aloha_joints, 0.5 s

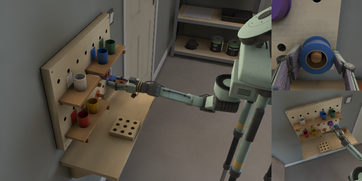R joints 82 47 -85 122 -1 -38 47, 850 -118 130, 100 -1 0, -1 -100 0, 64. Torso joints 567. Base. Camera 311 1156 1100, 24 -76 -60, -95 -31 2
[1.432, 0.813, -1.485, 2.122, -0.026, -0.656, 0.828, 0.53, 0.567, 0.000, 0.000, 0.000]

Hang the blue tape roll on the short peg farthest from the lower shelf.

[1.434, 0.815, -1.487, 2.121, -0.021, -0.649, 0.827, 0.66, 0.567, 0.000, 0.000, 0.000]
